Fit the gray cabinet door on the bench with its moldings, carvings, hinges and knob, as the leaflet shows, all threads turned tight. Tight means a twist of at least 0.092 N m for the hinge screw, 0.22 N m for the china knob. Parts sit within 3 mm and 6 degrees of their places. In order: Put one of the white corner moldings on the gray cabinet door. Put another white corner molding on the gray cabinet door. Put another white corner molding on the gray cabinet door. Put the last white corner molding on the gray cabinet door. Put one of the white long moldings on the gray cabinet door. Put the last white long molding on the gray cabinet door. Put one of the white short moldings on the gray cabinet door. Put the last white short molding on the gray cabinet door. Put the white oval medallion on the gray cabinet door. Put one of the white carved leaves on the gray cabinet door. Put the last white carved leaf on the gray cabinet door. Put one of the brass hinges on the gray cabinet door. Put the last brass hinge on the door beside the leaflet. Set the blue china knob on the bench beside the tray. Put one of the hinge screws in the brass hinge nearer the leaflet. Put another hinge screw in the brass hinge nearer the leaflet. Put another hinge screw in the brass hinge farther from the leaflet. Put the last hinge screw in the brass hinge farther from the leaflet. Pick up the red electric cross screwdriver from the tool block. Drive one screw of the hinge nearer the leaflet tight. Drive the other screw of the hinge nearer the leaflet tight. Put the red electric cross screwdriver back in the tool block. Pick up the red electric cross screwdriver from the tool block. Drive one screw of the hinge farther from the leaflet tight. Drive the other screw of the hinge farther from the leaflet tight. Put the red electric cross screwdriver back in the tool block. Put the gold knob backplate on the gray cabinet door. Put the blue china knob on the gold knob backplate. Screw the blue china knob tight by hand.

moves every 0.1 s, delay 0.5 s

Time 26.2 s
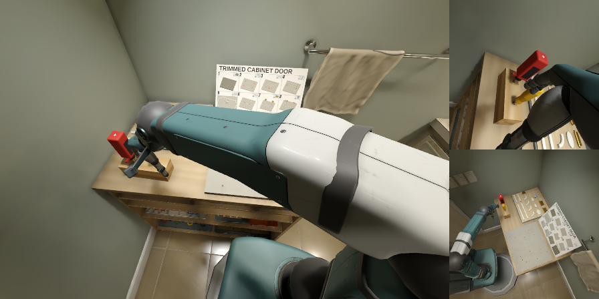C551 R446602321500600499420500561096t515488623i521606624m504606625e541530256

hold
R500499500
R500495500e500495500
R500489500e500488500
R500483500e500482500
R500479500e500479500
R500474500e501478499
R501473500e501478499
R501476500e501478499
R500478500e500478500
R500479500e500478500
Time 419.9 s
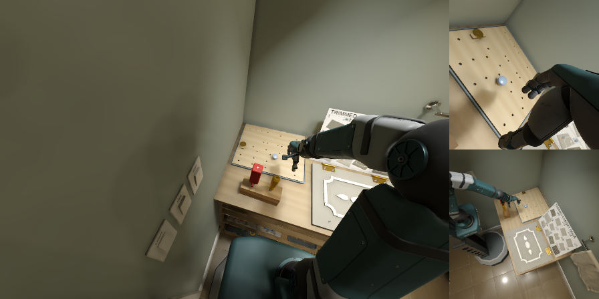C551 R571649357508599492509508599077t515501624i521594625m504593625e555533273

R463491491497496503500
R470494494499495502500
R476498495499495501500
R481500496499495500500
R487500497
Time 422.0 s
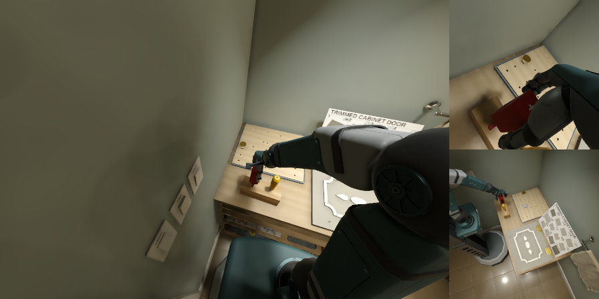C551 R534655346493598484501516599077t515501624i521594625m504593625e547532269

hold
R500500500t500506500i500494500m500495500
hold
Rt500506500i500494500m500495500
Rt500505500i500494500m500495500
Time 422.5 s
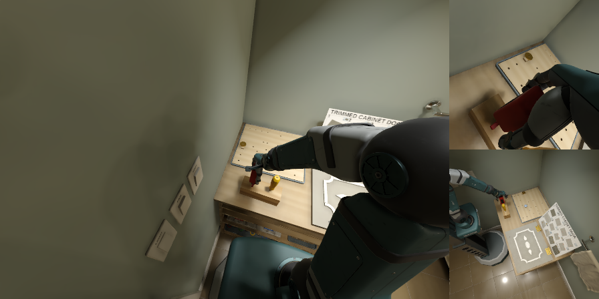C551 R534659346493599484501516599077t515501624i521594625m504593625e547533272

Rt500505500i500494500m500495500
Rt500505500i500495500m500495500
Rt500505500i500495500m500495500
Rt500504500i500495500m500495500
Rt500504500i500495500m500495500
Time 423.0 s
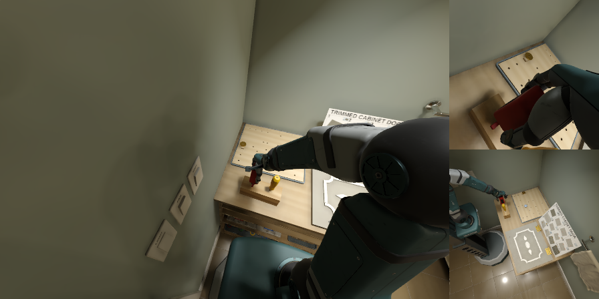C551 R534659346493599484501516599064t516508624i521586625m504587625e547533272

Rt500504500i500495500m500495500
Rt499504500i501500500m500495500
Rt499499500m500495500
Ri500501500m500495500
Rt500498500m500495500
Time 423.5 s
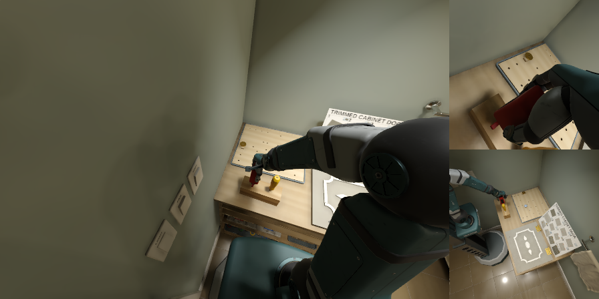C551 R534659346493599484501516599051t516514624i521579625m504580625e547533272

Rm500495500
Rt501506500i500496500m500498500
Rt502524496i500485498m500493498
Rt503538489i499476494m500488495
Rt504541485i499473492m500485494
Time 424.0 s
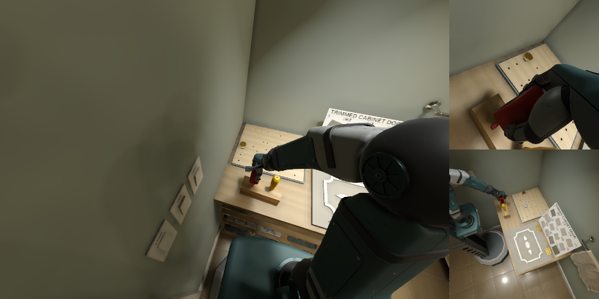C551 R534659346493599484501516599046t515515624i521579625m504573625e547533272

Ri499472492m501482494
Rt503532490i500477494m501485495
Rt502529491i500479495m501486495
hold
R500496500
R500488500
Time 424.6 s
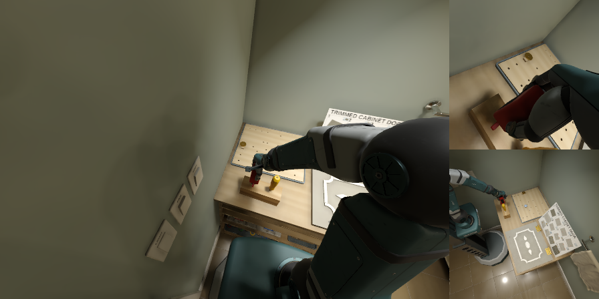C551 R534659346493599485501515599038t515520624i521576625m504571625e547533272

R500478500t503532490i499478494m500485495
R500469499t503536488i499475493m500484494
R500459500t504540485i499473492m500482494
R501451501t504541484i499471491m500482493
R510452504499503500500
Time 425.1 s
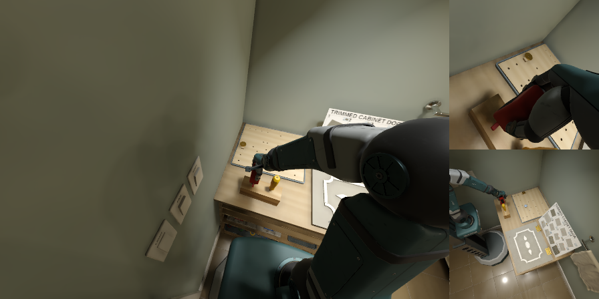C551 R534658346493599485501516599038t515520624i521575625m504571625e547532270

R529466510500509500500m501482493
R545480514500514501500
R554489512500517501500
R557493508500517500500
R558495506501516500500
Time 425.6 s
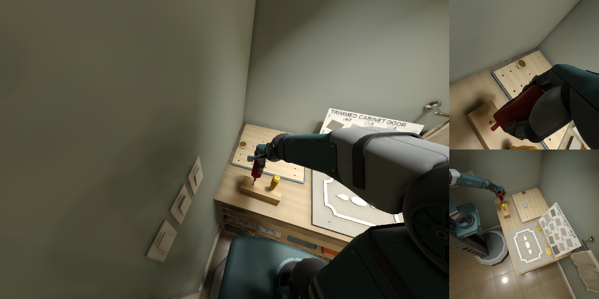C551 R534641346493599485501515599038t515520624i521575625m504571626e549530257

R559497506501516500500
R560498505501516500500
R560498504501515500500
R560498503501514500500
R560500502500514500500
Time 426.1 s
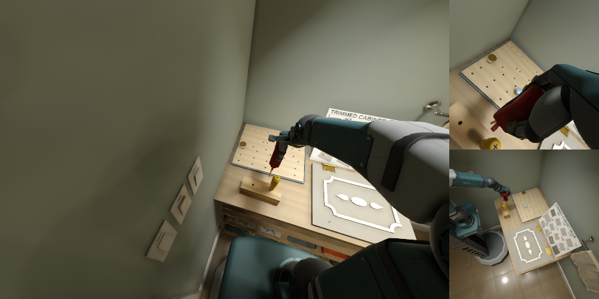C551 R558630352488598487526516595038t514520624i521575625m504571626e550530255

R560501502500513500500
R560501502501513499500
R560501501501512499500
R560501500501512499500
R559501501501511500500
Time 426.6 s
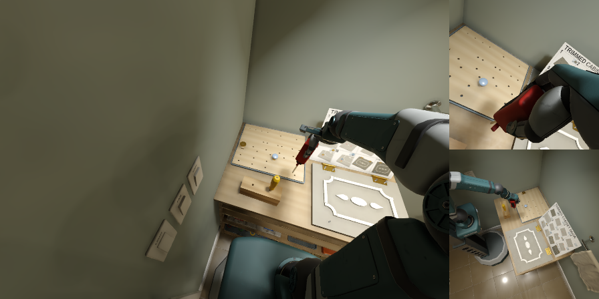C551 R583629354484598492549515586037t514520624i521575625m504571626e553530260

R558502501501511500500
R559503500501511499500
R559503499501510499500
R558503499501509499500
R558504499501509499500
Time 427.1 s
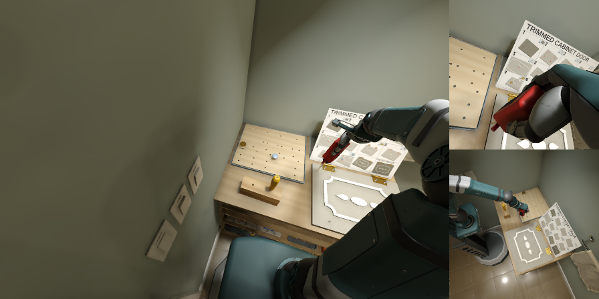C551 R613629356483598496567515573037t514520624i521575625m504571626e562533269

R558504499501509500500
R557505499501508500500
R557505498501508499500
R556505498501507499500t506541484
R556506497501507499500
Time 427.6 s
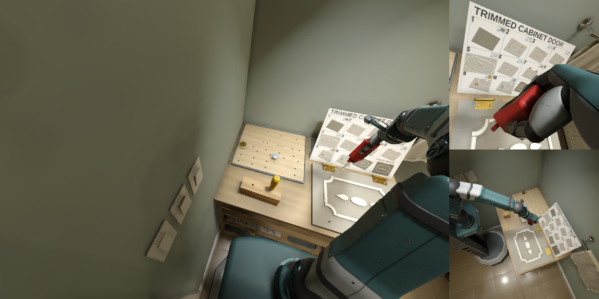C551 R642630357482598501579514559037t514520624i521575625m504571626e576539278

R557507497501507499500
R556508496501507499500
R555509495501507499500
R552511494501507499500
R545513492501506499500
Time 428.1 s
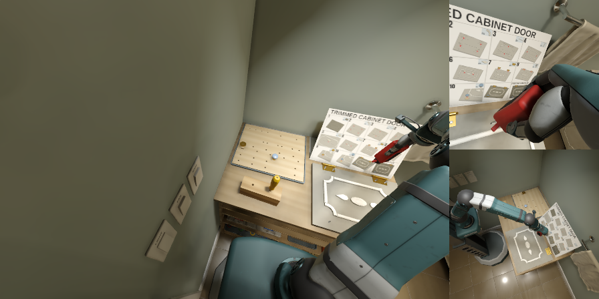C551 R671633357482598504587514547037t514520624i521575625m504571626e592550284

R532515490501505499500
R519515490
R507515493
R502514497
R500512499500500500500
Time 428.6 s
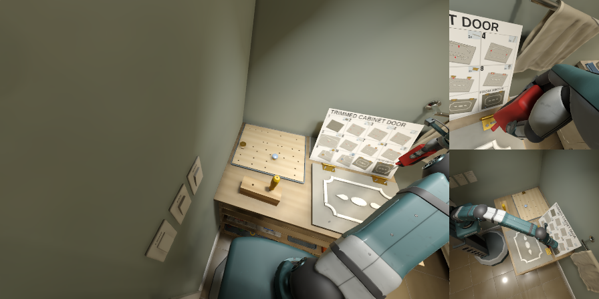C551 R700638355483598508592513536037t515520624i521575625m504571626e610570289

R500507499
R499503499
hold
hold
hold
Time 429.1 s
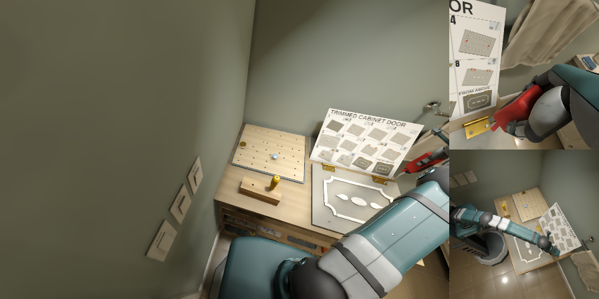C551 R709647351484598509594512532037t515520624i521575625m504571626e616580289

R498502501
R496506502
R497507501
R498505500
R500504500
R500503500
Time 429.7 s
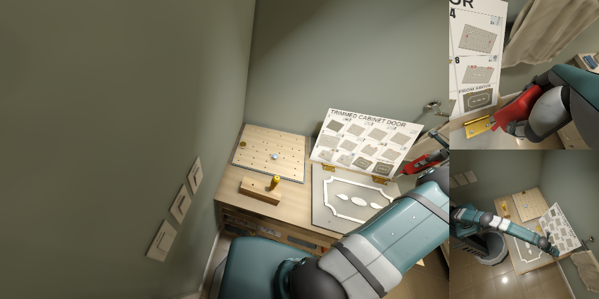C551 R709649351484598509594513532037t515520624i521575625m504571626e616580289

R500503500
R500504500
R500505500
hold
hold
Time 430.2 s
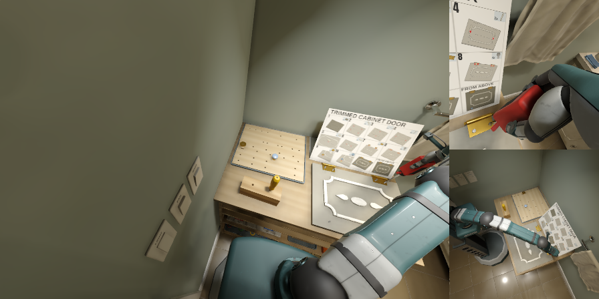C551 R708652352484598509594513532037t515520624i521575625m504571626e616580289

R500506500
hold
hold
hold
hold
